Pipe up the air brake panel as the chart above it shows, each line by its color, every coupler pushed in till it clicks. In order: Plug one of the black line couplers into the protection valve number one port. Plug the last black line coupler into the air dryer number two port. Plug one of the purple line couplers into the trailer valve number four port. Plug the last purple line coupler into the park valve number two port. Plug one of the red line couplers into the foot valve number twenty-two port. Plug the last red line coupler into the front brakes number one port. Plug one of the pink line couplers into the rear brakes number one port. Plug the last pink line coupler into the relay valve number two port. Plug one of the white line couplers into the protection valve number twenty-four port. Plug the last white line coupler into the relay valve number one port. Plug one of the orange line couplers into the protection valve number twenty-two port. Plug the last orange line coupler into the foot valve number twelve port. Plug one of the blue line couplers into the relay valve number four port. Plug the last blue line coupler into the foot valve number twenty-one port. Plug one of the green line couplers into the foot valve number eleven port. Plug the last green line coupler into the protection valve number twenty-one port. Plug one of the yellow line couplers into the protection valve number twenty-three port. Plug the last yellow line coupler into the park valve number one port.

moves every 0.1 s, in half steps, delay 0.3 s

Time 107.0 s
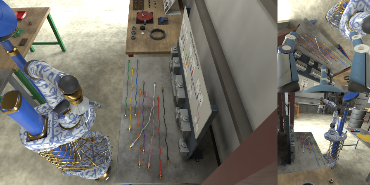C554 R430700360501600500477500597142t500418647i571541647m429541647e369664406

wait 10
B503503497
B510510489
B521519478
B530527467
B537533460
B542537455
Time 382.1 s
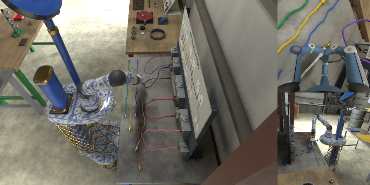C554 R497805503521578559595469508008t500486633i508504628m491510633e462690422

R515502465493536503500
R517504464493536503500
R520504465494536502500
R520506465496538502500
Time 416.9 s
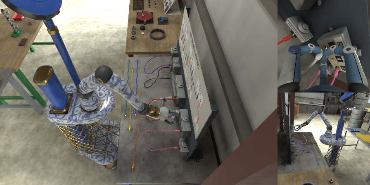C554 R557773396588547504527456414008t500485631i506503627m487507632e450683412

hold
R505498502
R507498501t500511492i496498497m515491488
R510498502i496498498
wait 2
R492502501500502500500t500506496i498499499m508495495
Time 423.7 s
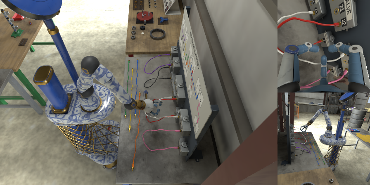C554 R526774420570563533566460436028t500478633i519511633m481511632e434672420

R454538585486450517500
R454540585485452515500
R455544583484452513500
R456548580483454512500
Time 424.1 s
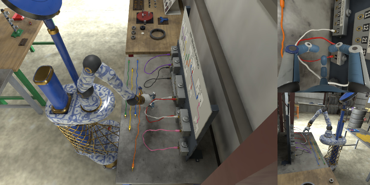C554 R516782439547575548588466467028t500478633i519511633m481511632e437673423

R459554577482456510500
R459558577482458508500
R462562573483460505500
R464564568484462503500
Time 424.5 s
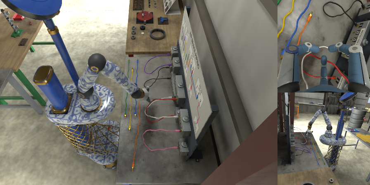C554 R506792457523584550596473503028t500478633i519511633m481511632e444675428

R468562557486468502500
R473558544487476501500
R483548527494484501500
R494536511
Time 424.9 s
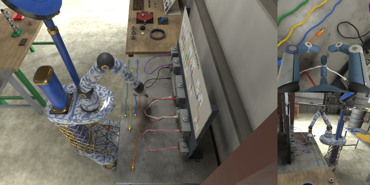C554 R498806472506590543592478534028t500478633i519511633m481511632e455681435

R498520501
hold
hold
hold
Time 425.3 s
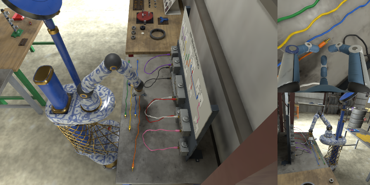C554 R495816477501592539588480543028t500478633i519511633m481511632e461686437

R502512506500494500500
R500524511500486500500
R500534515500482500500
R500536515500484500500
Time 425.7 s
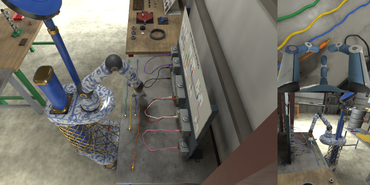C554 R495817477501592539588480543028t500478633i519511633m481511632e462687437

R499532513500490500500
R500526511t500504500i497498499m502499500
R501516506t500506500i495497500m504497500
R500518504499500498500i496498501
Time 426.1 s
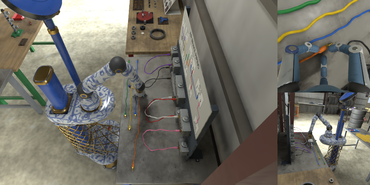C554 R495825481496592539582481554028t500478632i519511633m481511632e468694438

R501520502t500505500m504497500
Rm504498500
R503520501
Rt500498501m499500500
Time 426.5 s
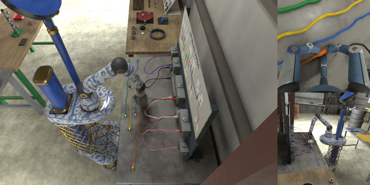C554 R494825481495592539582481555020t500483632i517511631m485508632e468694439

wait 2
R503518501t500500501i502500502m501499499
R503516501502500499500t500503499i498498500m505497497
R500512500515500500500t500505497i494496498m509495494
R502506499529500501500t500507497i492495497m510495494
R503504501538502501500
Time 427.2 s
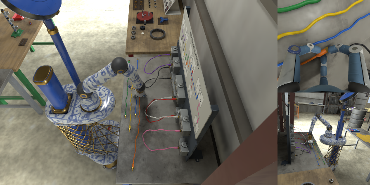C554 R495825481495592539582481554020t500484632i517511630m486508632e468694439

R503502503540502502500m508494494
R503502503540500502500t500506498i497498500m508493494
R503502503540500502500
R503502503542502501500t500506498m508492494
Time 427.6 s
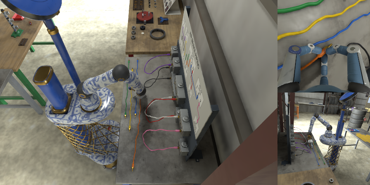C554 R494824481493581558583472549011t500486630i511507627m490509631e471701420

R503500503539502500500
R503490501526502500500t500507497i497498499m508491493
R502480504
R502484504
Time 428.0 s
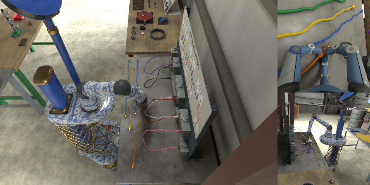C554 R494823481491565575583464541010t500487631i510506628m490510632e472713403

R500492500t500505498i500500502m506492495
hold
R500500500502500499500
Rt500505497i501500501
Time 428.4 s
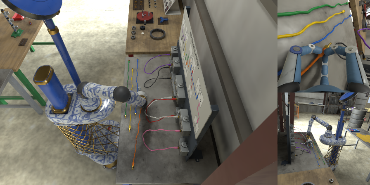C554 R495820482492559580584460538009t500487632i509505627m490510633e471714401

R500496500
R500478500499504498500
R500460500497508499500m506493494
R501450497493518499500m505493495
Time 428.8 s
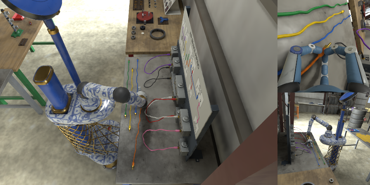C554 R495820482492559581583460538009t500487633i509505628m490509633e471714400

R502446499489526496500t500504497i501501500
R501446497488532497500
R501450497488534497500
R504452498487534499500
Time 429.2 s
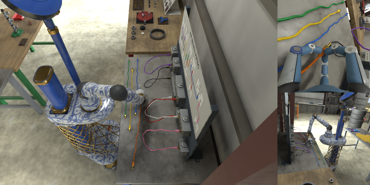C554 R495811482501562579586460531009t500487633i509505628m490509633e463703399

R504452498487534499500t500503499i502501502m503495497
R502452499487534501500i501501502
R501450497486534502500t500504498i500500501m504494496
R504450498486536502500i498499499m505494495e471518454
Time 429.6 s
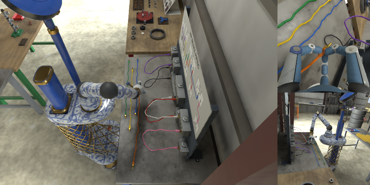C554 R497801481520569569591461512010t500487632i510506628m490509633e452694394

R506450498487536501500e476500480
R507450497490536502500t500505497i498499498m506494495e476468515
R506452499488536503500t500506496i498499498m506493494e475450537
R506454499489536505500t500505497i499499500m506494495
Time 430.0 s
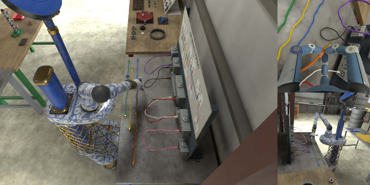C554 R497790480535576554592463492010t500486633i511506629m490509633e444694387

R508454499491536504500m506493494
R508454499491536504500t500506496i499499500m507492494
R508456499491536504500
R510458498493538503500
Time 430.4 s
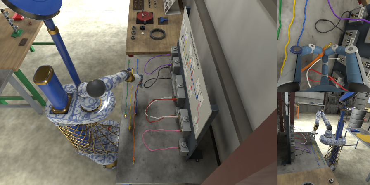C554 R499779479546582534587464467009t500487633i509505627m491510633e438684397

R510458498492538501500m506492494
R511458495492538501500i500501501m505492494
R512460497494536501500i499500501m506492494
R514464496493536499500
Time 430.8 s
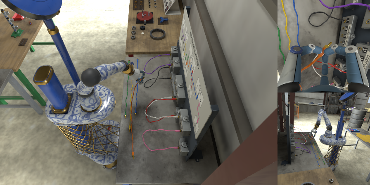C554 R501771478551584518578464449009t500487632i509505627m492510633e433676407

R514472496491538500500t500505497i500501502m505492495
R515484494491538500500i501502502m504493495
R517502493490536498500t500504497i502502502e519496555
R517538493488528497500e551512548
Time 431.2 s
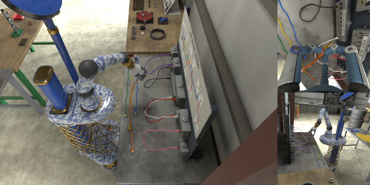C554 R503763477553585500562461431008t500487633i509505627m491510633e431671418

R517576493488518497500i501501502e578530538
R515600494489508496500t500505497i499500501m505492495e589542529
R511608495491498495500t500506496i498499500m505492494e589552524
R511610495491494495500i498499499m506492493e587560523
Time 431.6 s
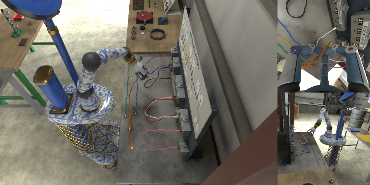C554 R507767475552583481544455422010t500487632i510506628m491510633e441674428

R518606496492492492500e585566524
R543588499492494491500e578568523
R571566497493496488500i499499500e567568519
R591544498494496487500
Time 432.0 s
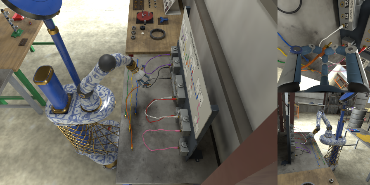C554 R510790473554580474541448425009t500487633i509506628m491510633e460686433

R596526500494498487500
R591520499495498489500
R582522499497498493500
R572522499e528542499
